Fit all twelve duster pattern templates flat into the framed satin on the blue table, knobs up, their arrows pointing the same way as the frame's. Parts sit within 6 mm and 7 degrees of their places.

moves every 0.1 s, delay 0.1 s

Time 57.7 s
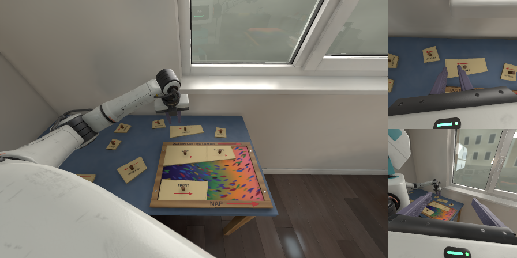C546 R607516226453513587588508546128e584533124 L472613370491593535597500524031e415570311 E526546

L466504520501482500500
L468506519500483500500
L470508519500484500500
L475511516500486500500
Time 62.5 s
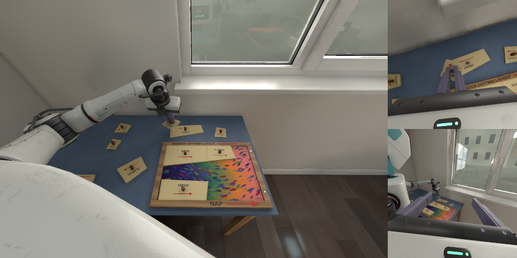C546 R607516226453513587588508546128e584533124 L474613367508593535598500479011e405567307 E526546

L520500488500519500500
L520499488499518500500
L520499488499518500500
L521499489500519499500
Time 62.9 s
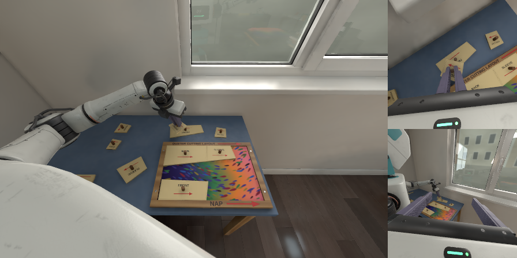C546 R607516226453513587588508546128e584533124 L483613362517594531588500452011e406567308 E526546

L520500489500519499500
L520500489500519500500
L520500489500519500500
L521500489500518500500
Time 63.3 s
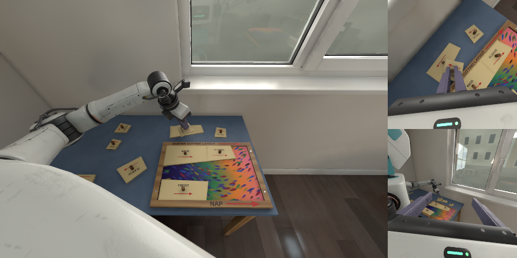C546 R607516226453513587588508546128e584533124 L492613357525593525570500429011e408567309 E526546

L521500489500518500500
L520500489500519500500
L520500490500519499500
L521500491500518499500
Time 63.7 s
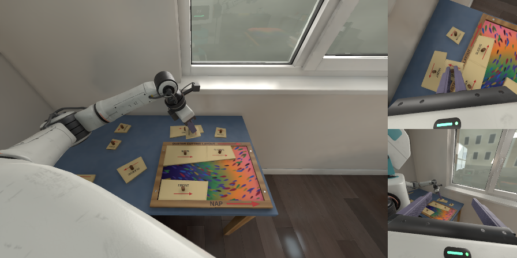C546 R607516226453513587588508546128e584533124 L501613352532593517547500412011e413568311 E526546

L521500490500518500500
L521500490500519500500
L521500491500519500500
L521501491500518500500
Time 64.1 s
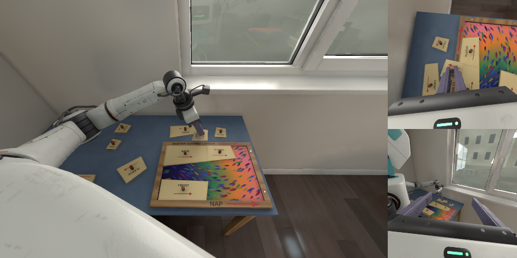C546 R607516226453513587588508546128e584533124 L510613348535593507520500402011e420569314 E526546

L521501491500518500500
L521501491500519500500
L521500493500519500500
L521501492500518500500
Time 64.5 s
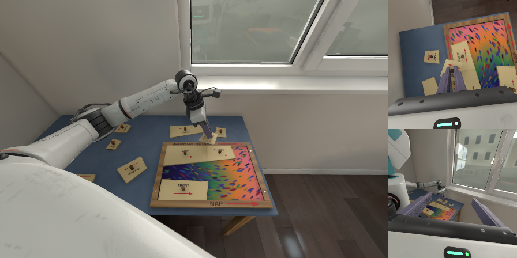C546 R607516226453514587588508546128e584533124 L520613344536593496491500400011e429568316 E526546

L521501493501518500500
L521501493501519500500
L521501493500519500500
L521501493500518500500
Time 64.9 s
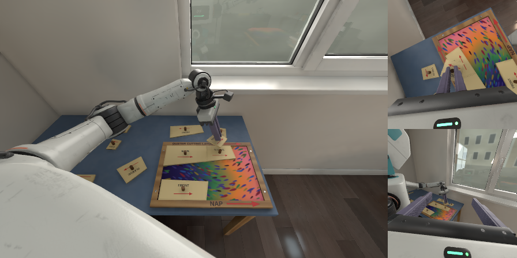C546 R607516226453514587588508546128e584533124 L528614342533593488466500406011e438567318 E526546

L521502494500518500500
L522501495500519499500
L522501494500519500500
L521502494501518500500
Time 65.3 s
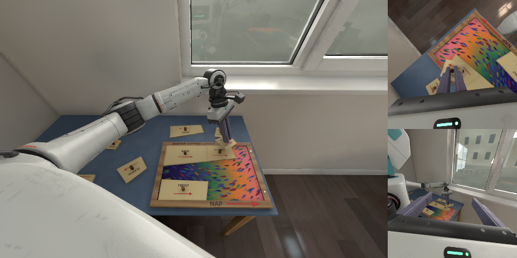C546 R607516226453514587588508546128e584533124 L538614339529593478441500419011e451565319 E526546

L521502495501518500500
L521503495500519500500
L521504495500518500500
L518505495501515500500
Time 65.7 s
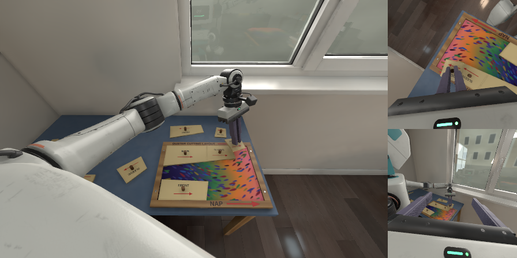C546 R607516226453514587588508546128e584533124 L548616336520593470418499442011e471558316 E526546

L515505496501513499500
L512505497501509499500
L509505498501504500500
L505504498
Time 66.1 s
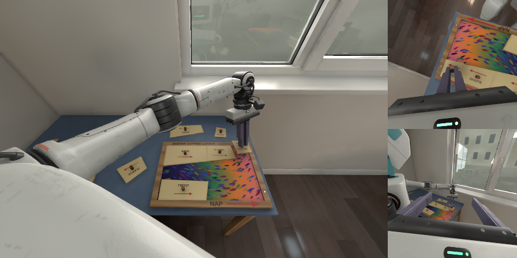C546 R607516226453514587588508546128e584533124 L554618335517593469411500454011e481555313 E526546

L503503499500501500500
hold
L501500500
hold
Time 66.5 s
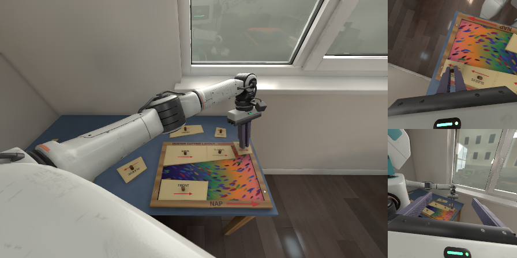C546 R607516226453513587588508546128e584533124 L554619334516594468411500455011e482555312 E526546

hold
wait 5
L499505500
L498511499
L499513500
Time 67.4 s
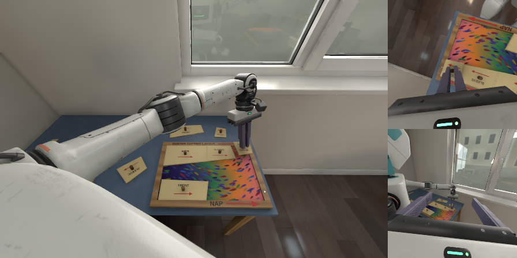C546 R607516226453513587588508546128e584533124 L554620334516594468411500455011e482556312 E526546

L499511500500499500500
L500509500
L500507500500500500500
L500506500
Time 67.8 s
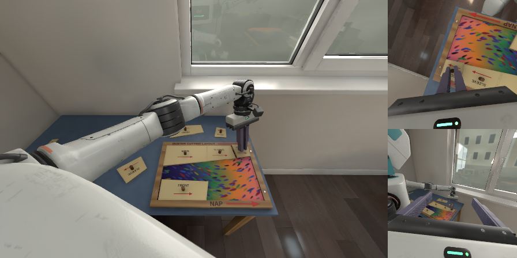C546 R607516226453513587588508546128e584533124 L554625334517593468411500454011e483557311 E526546

L500505500
L499504501
L498502502
hold
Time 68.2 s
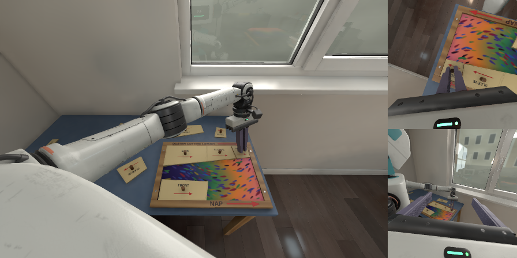C546 R607516226453513587588508546128e584533124 L554627334516593468411500454011e483558310 E526546

hold
hold
L500500501500500500520
hold
hold
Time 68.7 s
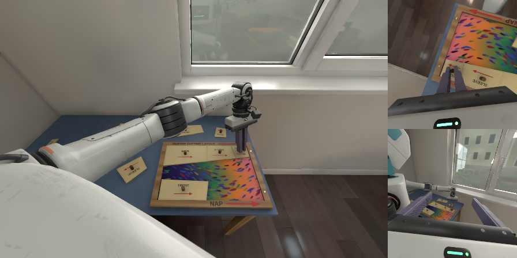C546 R607516226453513587588508546128e584533124 L554627335516593468411500454011e483558310 E526546

hold
L500500500
hold
hold
hold
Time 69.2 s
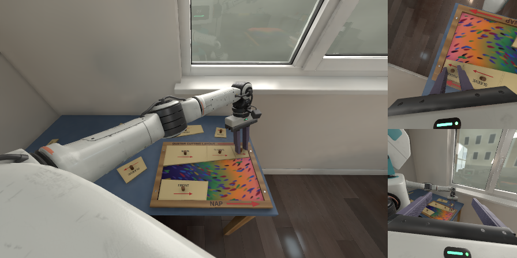C546 R607516226453513587588508546128e584533124 L554627335516593468411500454031e483558310 E526546

L500491500
L499482500500499500500
L498479501500496500500
L497482502500492500500
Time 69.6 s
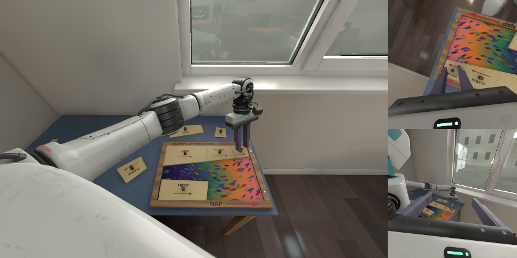C546 R607516226453513587588508546128e584533124 L553621335517593469412500452031e480557313 E526546

L495485503500488500500
L494487504499484500500e478508508
L492490505499482500500
L491493505500482500500
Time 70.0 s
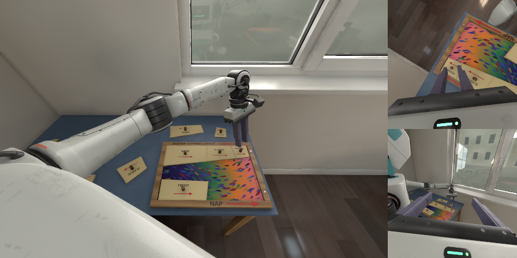C546 R607516226453513587588508546128e584533124 L550615337524593473425500433031e470559316 E526546

L490494506500482500500
L489496507499482500500
L488498508499482500500
L488499507500481500500
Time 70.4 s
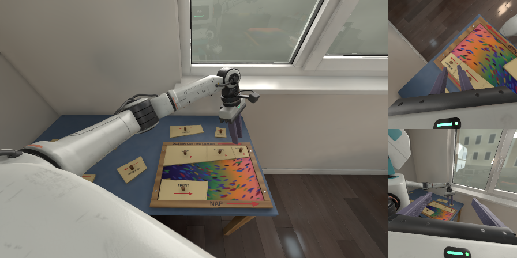C546 R607516226453513587588508546128e584533124 L546613340530593481447500415031e459562319 E526546

L488499507500481500500
L488499507500482500500
L488499507500482500500
L488499508500482500500
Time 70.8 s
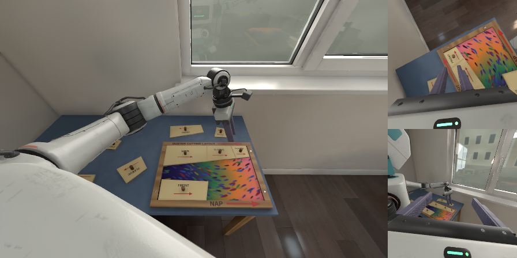C546 R607516226453513587588508546128e584533124 L540613343534593491473501404031e450565319 E526546

L488500507499482500500
L488500507500482500500e486507498
L488500508500481500500
L488499508500481500500
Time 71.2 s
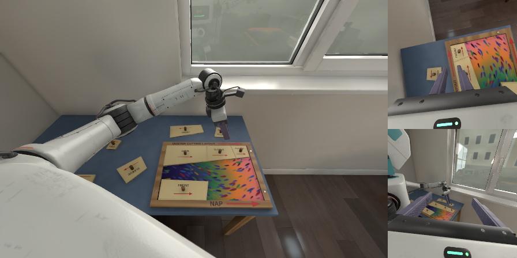C546 R607516226453513587588508546128e584533124 L536613346536593499497500400031e445567319 E526546

L487499507500482500500
L487500507500482500500
L488500508500482500500
L488500508500482500500
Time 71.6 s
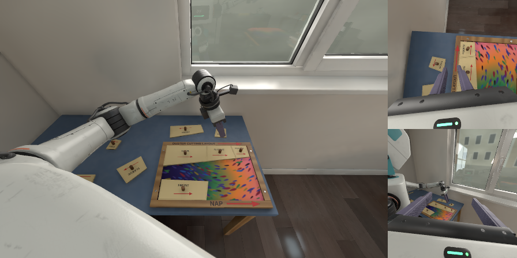C546 R607516226453513587588508546128e584533124 L530612349535593510526500403031e439568318 E526546

L487500507499481500500
L487500507500481500500
L487500507500482500500
L487500507500482501500
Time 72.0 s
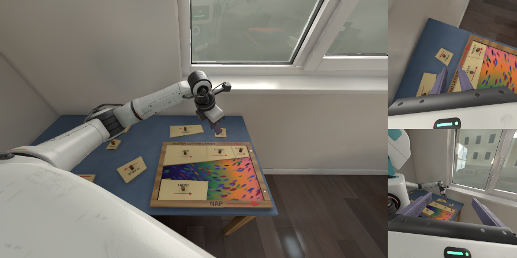C546 R607516226453513587588508546128e584533124 L524612352531593519552500415031e435569317 E526546

L488500508500482501500
L487501507500482500500
L487501507500481500500
L487500507500481500500
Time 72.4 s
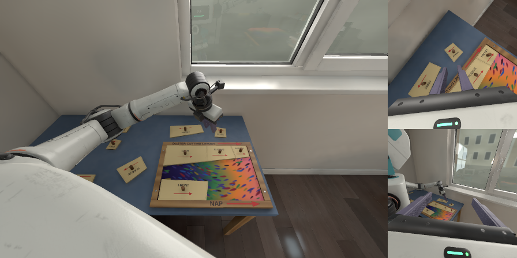C546 R607516226453513587588508546128e584533124 L518612356523593527576500436031e433570316 E526546

L488500507500482500500
L487501507500482500500
L487501507500482500500
L487501507500482501500
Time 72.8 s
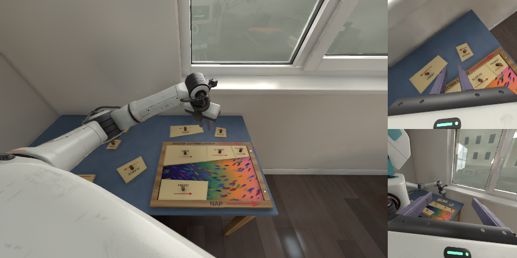C546 R607516226453513587588508546128e584533124 L512612359515593533591500459031e433571316 E526546

L487501507500481501500
L487501507500481500500
L487501507500482500500e502497501
L487501507500482500500e501493503
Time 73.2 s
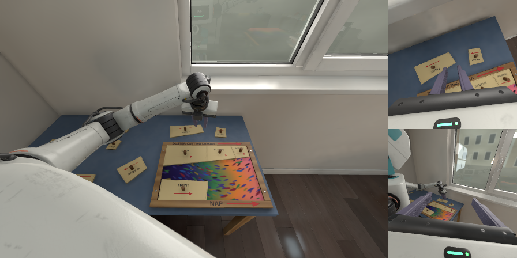C546 R607516226453513587588508546128e584533124 L506613362505593535599500487031e434571316 E526546

L487501507500482500500e500489505
L487502507500482500500e500490505
L487502507500482500500e501489505
L487501507500481500500e503490505
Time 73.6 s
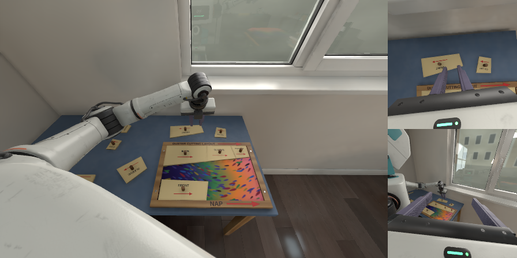C546 R607516226453513587588508546128e584533124 L501614365496593535599500511031e434568317 E526546

L487502507500481500500e503492504
L487503506500482500500e503492504
L488503506500482500500e504494503
L488505506500482500500e506498501
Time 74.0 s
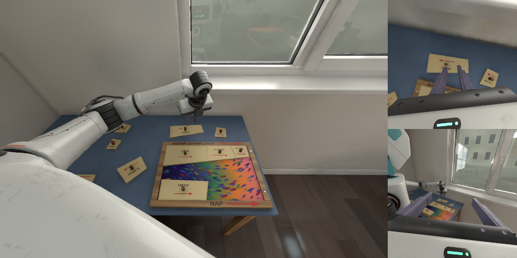C546 R607516226453513587588508546128e584533124 L495615368485593532590500543031e436563320 E526546

L489506505500482501500e505495502
L489507505500482501500e504494502
L490507505500485500500
L492507504500488500500
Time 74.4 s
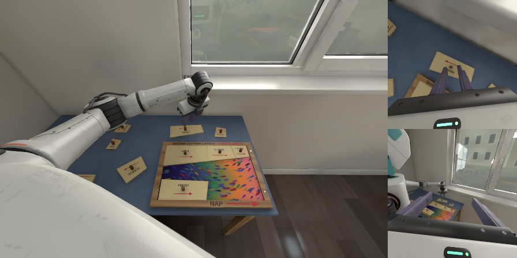C546 R607516226453513587588508546128e584533124 L490618370477593527576500565031e438562320 E526546

L494508503500492500500
L496507503501495500500
L497505502
L498503501
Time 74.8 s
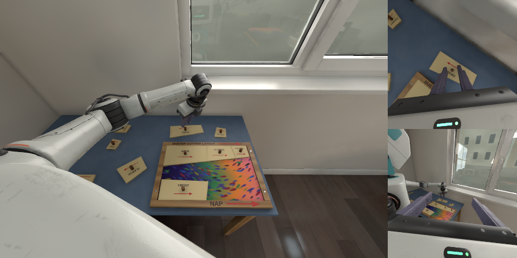C546 R607516226453513587588508546128e584533124 L488621372474593525570500571031e439563320 E526546

hold
hold
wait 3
L500509500
L500517500
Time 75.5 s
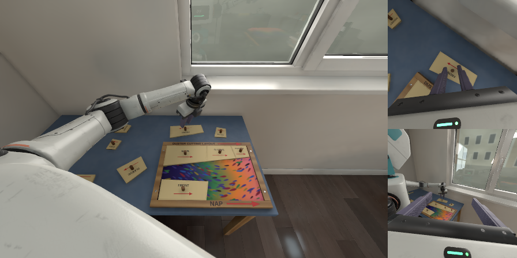C546 R607516226453513587588508546128e584533124 L488621372474593526570500571031e438564320 E526546

L500519499
L500515500
L500509500
hold
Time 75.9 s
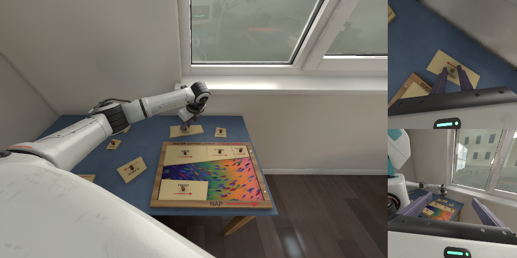C546 R607516226453513587588508546128e584533124 L487628372474593525570500571031e439566319 E526546

hold
L500499500499500500468
hold
hold
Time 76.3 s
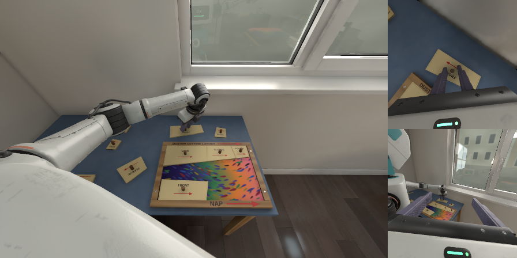C546 R607516226453513587588508546128e584533124 L487629372474593525570501571031e439566319 E526546

hold
hold
hold
hold
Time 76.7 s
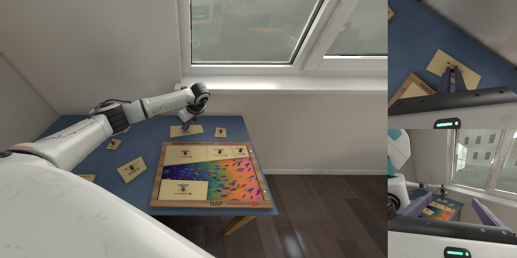C546 R607516226453513587588508546128e584533124 L487629372474593525570501571011e439566319 E526546

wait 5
L500491500
L501482500
L502476498500502500500
L503476496500504500500
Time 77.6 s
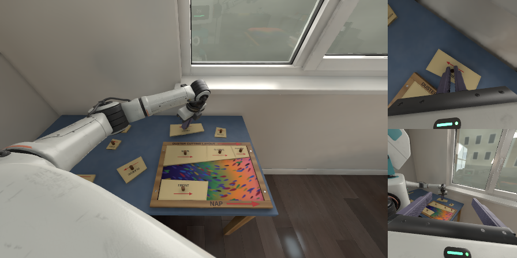C546 R607516226453513587588508546128e584533124 L488624371474593525571501571011e438564320 E526546

L505480496500509500500
L506486495500513500500
L508490493500516500500
L509492492500518500500
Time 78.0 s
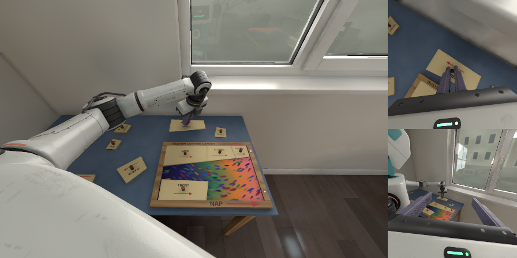C546 R607516226453513587588508546128e584533124 L490617370478593528579500561011e436561320 E526546

L510494491500519500500
L511496490500518500500
L510498489499518500500
L511499489499518500500
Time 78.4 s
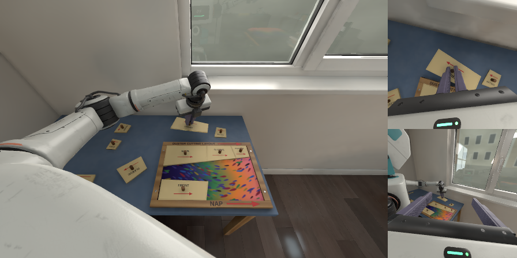C546 R607516226453513587588508546128e584533124 L495614365488593534594500534011e431560320 E526546

L511500490500518500500
L511499489500518500500
L511499489500518499500
L511499489499519499500
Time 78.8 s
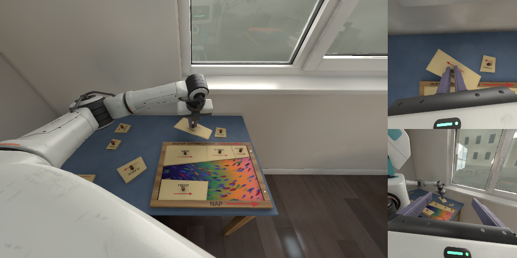C546 R607516226453513587588508546128e584533124 L500613360498593536600500506011e428560319 E526546

L511499490499519500500
L511499490500518500500
L511499489500518500500
L511500489500518500500
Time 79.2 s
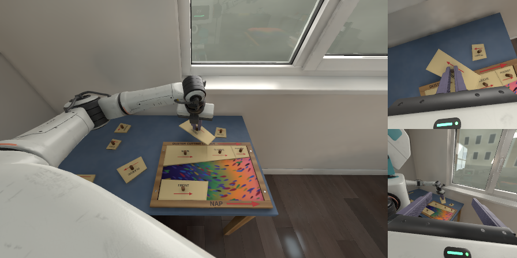C546 R607516226453513587588508546128e584533124 L504613356507593535598500481011e426560319 E526546

L511500489500518500500
L511500489500518500500
L511499489500518499500
L511499489500518500500
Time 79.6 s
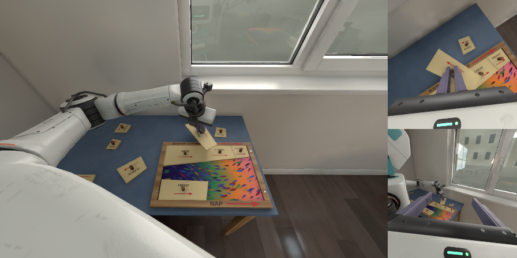C546 R607516226453513587588508546128e584533124 L509613351517593531587500451011e424560318 E526546

L511499489500518500500
L511500488499519500500
L510500489500518500500
L511500489500518499500
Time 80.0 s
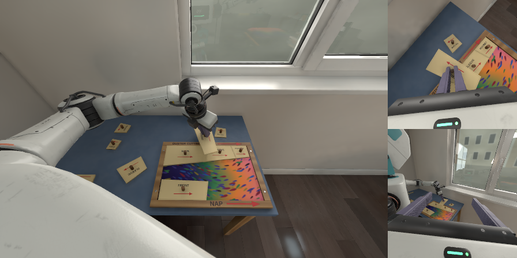C546 R607516226453513587588508546128e584533124 L514613346524594526572500431011e423559318 E526546

L511500488500518499500
L510500489500518500500
L511500489500519500500
L511500489500518500500
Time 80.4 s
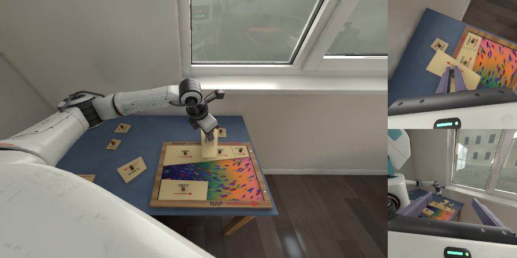C546 R607516226453513587588508546128e584533124 L519613341532593517547500412011e424559319 E526546

L511500489500518500500
L511501489500518500500
L510501488500518500500
L510501488500518500500
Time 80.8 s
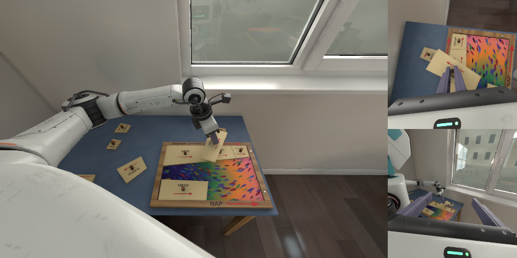C546 R607516226453513587588508546128e584533124 L524613336535593508521500402011e427559319 E526546

L510501489500519500500
L510501488500519500500
L510501489500518500500
L510501489500518500500
